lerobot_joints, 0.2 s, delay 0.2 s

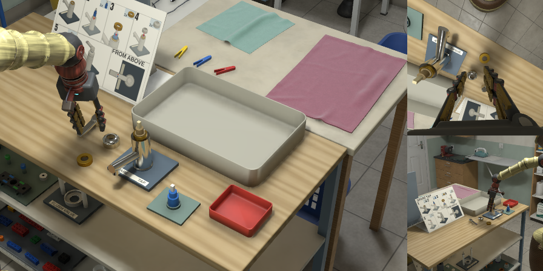R joints -28 1 20 102 0 46 -12, 521 256 143, 18 9 -98, -64 77 -5, 46. Torso joints 71. Camera -201 -964 1299, 51 55 -66, 73 -69 -1
{"j1.pos": -27.6, "j2.pos": 0.9, "j3.pos": 19.6, "j4.pos": 101.5, "j5.pos": -0.3, "j6.pos": 46.1, "j7.pos": -12.4, "grip.pos": 35, "t1.pos": 71.4}

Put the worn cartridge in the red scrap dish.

{"j1.pos": -23.4, "j2.pos": -6.2, "j3.pos": 18.6, "j4.pos": 104.3, "j5.pos": -2.9, "j6.pos": 40.8, "j7.pos": -0.6, "grip.pos": 20, "t1.pos": 71.4}
